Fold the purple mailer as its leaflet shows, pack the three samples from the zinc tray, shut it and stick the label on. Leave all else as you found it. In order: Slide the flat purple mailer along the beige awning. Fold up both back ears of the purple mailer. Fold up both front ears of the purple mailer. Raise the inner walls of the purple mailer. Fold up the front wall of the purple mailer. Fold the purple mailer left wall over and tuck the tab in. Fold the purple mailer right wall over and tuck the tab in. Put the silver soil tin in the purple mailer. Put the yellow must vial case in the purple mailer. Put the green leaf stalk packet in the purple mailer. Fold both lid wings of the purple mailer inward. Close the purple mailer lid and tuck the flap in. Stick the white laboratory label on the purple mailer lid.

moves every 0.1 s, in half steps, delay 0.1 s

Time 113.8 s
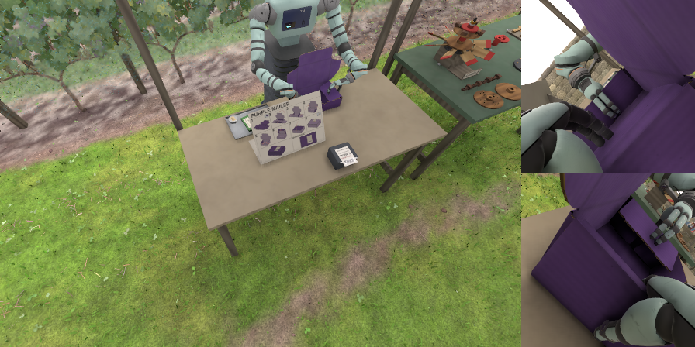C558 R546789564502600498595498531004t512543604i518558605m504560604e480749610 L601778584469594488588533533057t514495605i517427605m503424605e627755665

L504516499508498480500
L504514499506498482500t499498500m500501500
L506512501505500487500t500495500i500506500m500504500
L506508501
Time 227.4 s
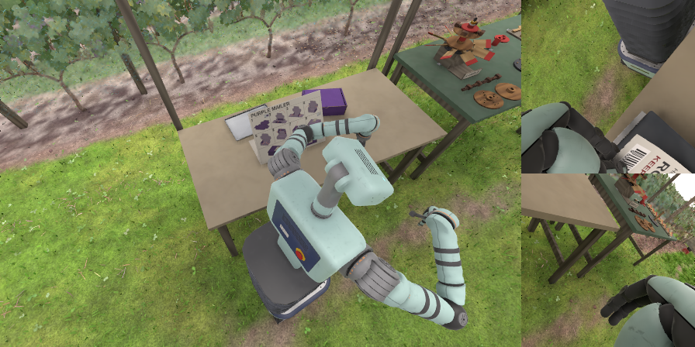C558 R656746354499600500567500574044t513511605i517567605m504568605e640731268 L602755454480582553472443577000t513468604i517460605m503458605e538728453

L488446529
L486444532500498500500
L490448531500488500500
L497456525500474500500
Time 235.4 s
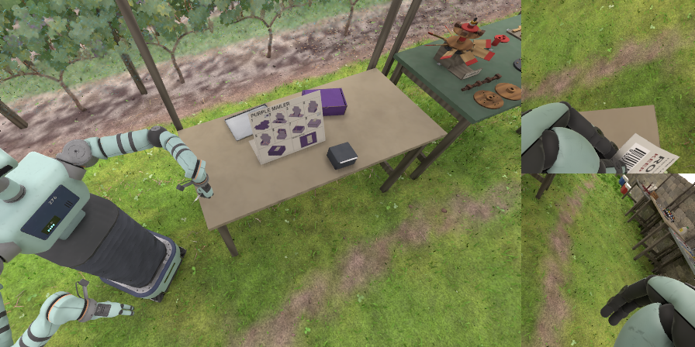C558 R365746270500600500600500492044t513511605i517567605m504568605e291731227 L421739380448582525426443536000t512467604i517459605m503458606e379702429

B431528479
B432528479
B433528479
B433527480
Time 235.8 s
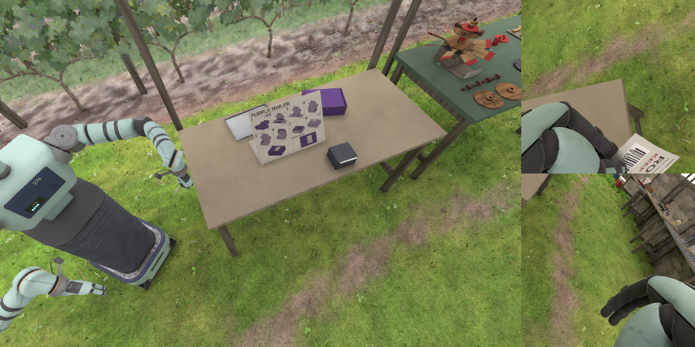C558 R335746286500600501599500485044t513511605i517567605m504568605e259731248 L398739392450582528429443540000t512467604i517459605m503458606e359702444

B435526481
B436526481
B438525481
B440524481
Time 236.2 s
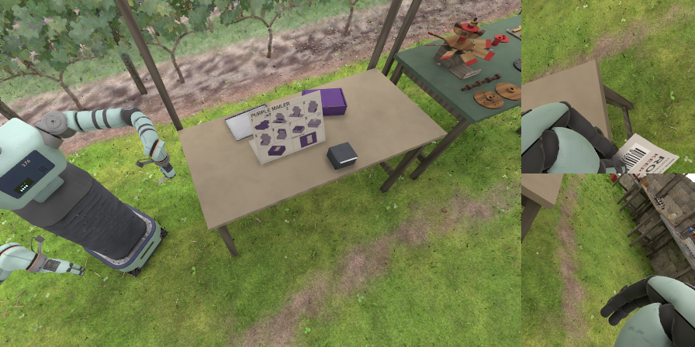C558 R308746303500600501598500480044t513511605i517567605m504568605e229731270 L377739406452582531431443545000t512467604i517459605m503458606e341702460

B442523482
B443523483
B446522484
B449520484
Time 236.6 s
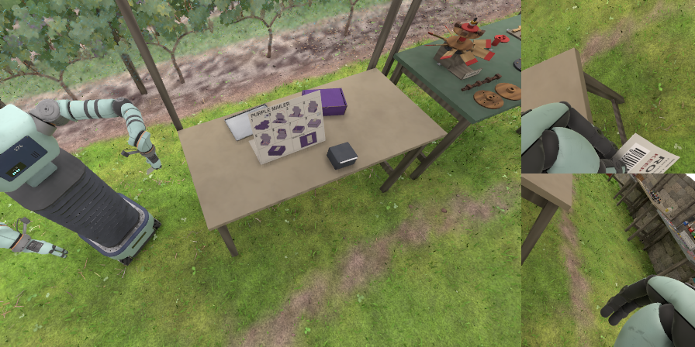C558 R284746319500600501597500474044t513511605i517567605m504568605e203731291 L359739418454582534434443548000t512467604i517459605m503458606e326702474

B451519485
B454518486
B457517487
B460516488
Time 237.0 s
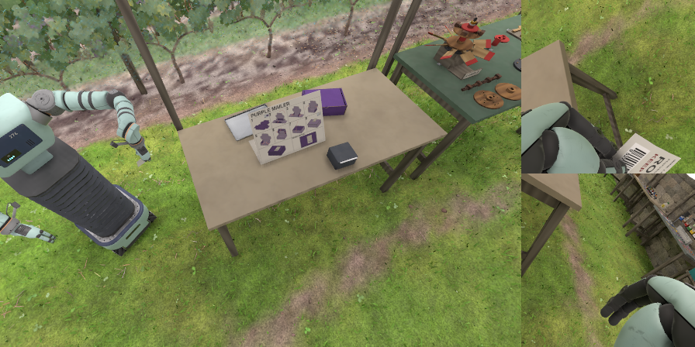C558 R265746334500600500595500470044t513511605i517567605m504568605e183731310 L345739429455582536436443551000t512467604i517459605m503458606e314702487

Li500506498m500505497 B463515489
B467513490
B470512491
B473511492
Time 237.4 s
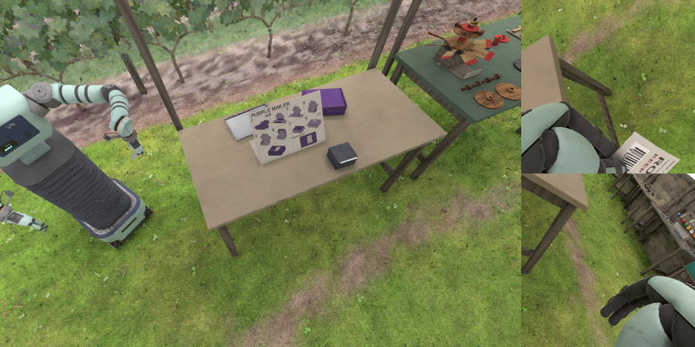C558 R252746346500600500594500467044t513511605i517567605m504568605e168731325 L335739438456582537438443553000t512466604i517458605m503458606e305702497

B477509493
B481507494
B484506495
B488505496
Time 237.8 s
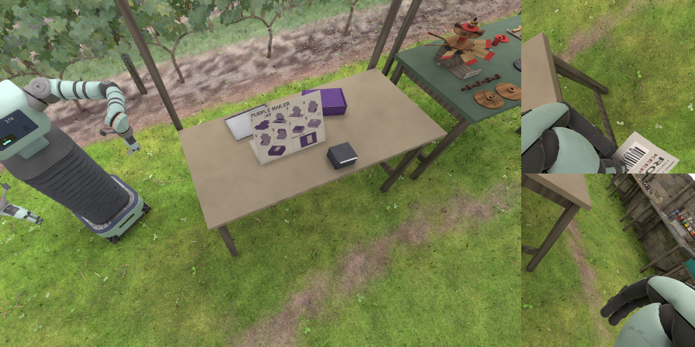C558 R244746353500600500594500465044t513511605i517567605m504568605e159731335 L329739444457582538439443555000t512466604i517458605m503458605e300702504

B492503498
hold
B498501499
B496503498
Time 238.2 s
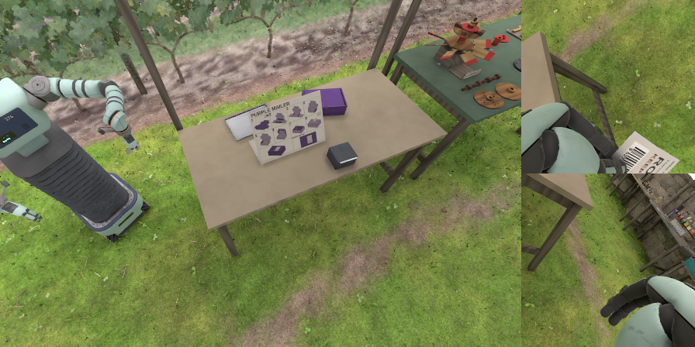C558 R242746355500600500593500464044t513511605i517567605m504568605e156731338 L327739445457582538439443555000t512466604i517458605m503458605e298702506

B491507496
B486511495
B481514493
B477518491
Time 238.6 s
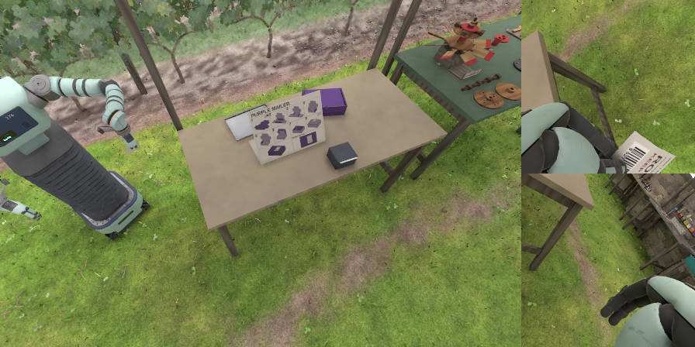C558 R239747359500600501593500463044t513511605i517567605m504568605e153731343 L325739448458582539440443556000t512466604i517458605m503458605e297702510

B473521489
B469524488
B465527486
B461530485
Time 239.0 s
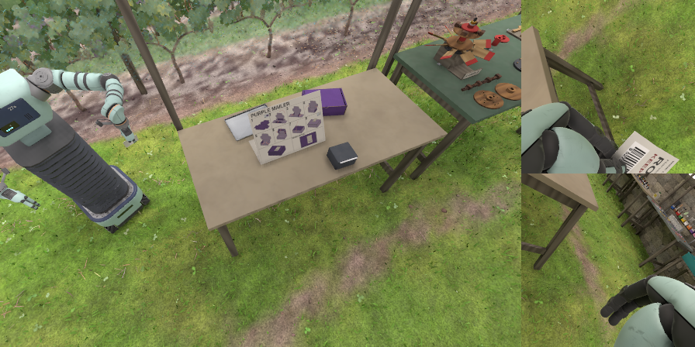C558 R231747372500600501592500460044t513511605i517567605m504568605e145731358 L320740458459582540442443558000t512466604i517458605m503458605e294702520

B457533483
B454536482
B452538481
B450539480
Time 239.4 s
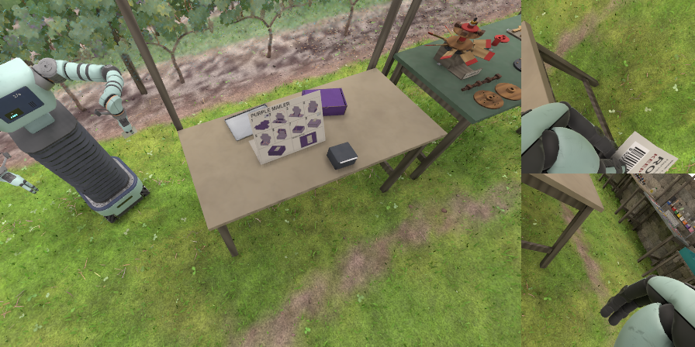C558 R219746393500600501589500455044t513511605i517567605m504568605e133731382 L313739475461582542445443561000t512466604i517458605m503458605e291702536

B448541479
B446543479
B444543478
B443544478
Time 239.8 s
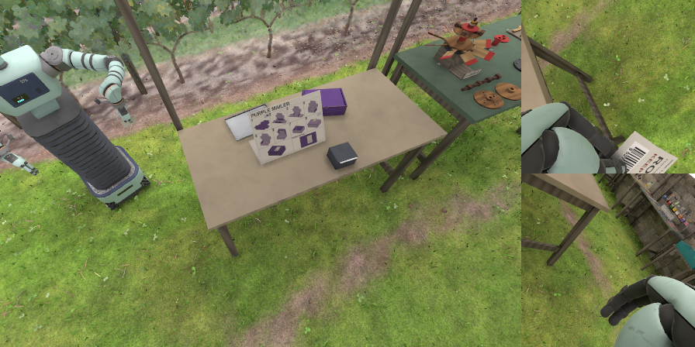C558 R207746419500600501586500449044t513511605i517567605m504568605e121731413 L305739494464582545449443564000t512466604i517458605m503458605e288702557

B443545478
B443545477
B443545477
B444544478
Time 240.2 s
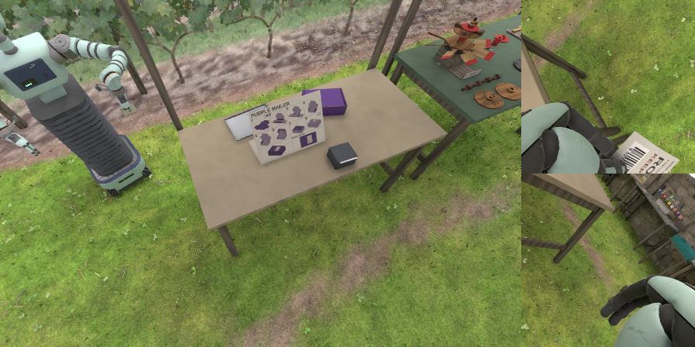C558 R195746448500600500583500443044t513511605i517567605m504568605e109731448 L299739516467582547454443568000t512466604i517458605m503458605e285702580

B445543478
B446542479
B448541480
B450539480
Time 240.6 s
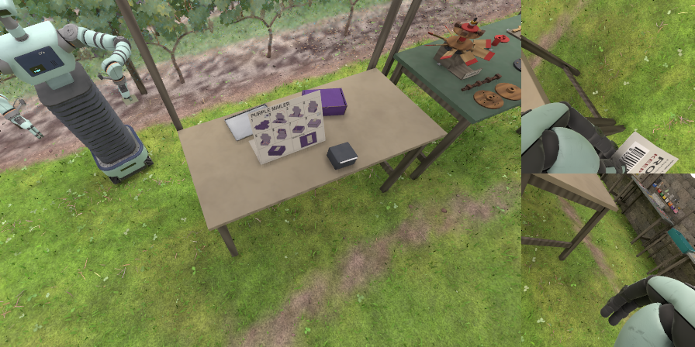C558 R186746477500600500579500438044t513511605i517567605m504568605e100731482 L294739538471582549458443571000t512466604i517458605m503458605e285702602

B453537481
B456535482
B459532484
B462529485
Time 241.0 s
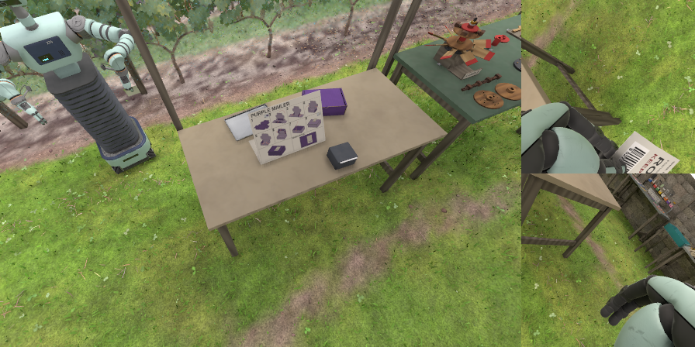C558 R180746501500600500575500434044t513511605i517567605m504568605e094731512 L291739556473582551462443573000t512466604i517458605m503458605e286702621

B465526487
B469524488
B474521490
B478517491
